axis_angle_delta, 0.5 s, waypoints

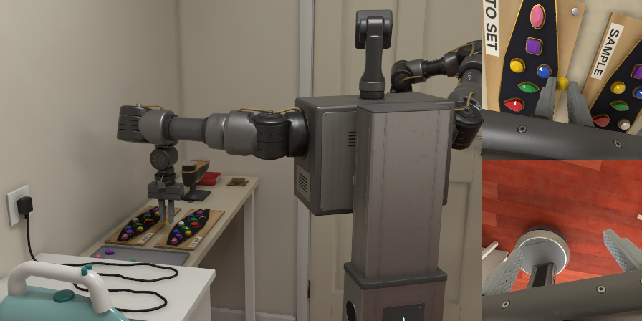R 514 -319 223, 0 0 -100, 0 -100 0, 110. L 475 506 61, 0 0 -100, 41 91 0, 17. Base. Camera -1220 582 679, 95 -18 -24, -19 -98 -2

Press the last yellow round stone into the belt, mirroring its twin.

right position: 0.0 0.0 0.0
left position: 7.7 -9.0 0.1; rotation: -0.61 -0.75 -0.24 0.2; gripper: 0.0
base: 0.0 0.0 0.0
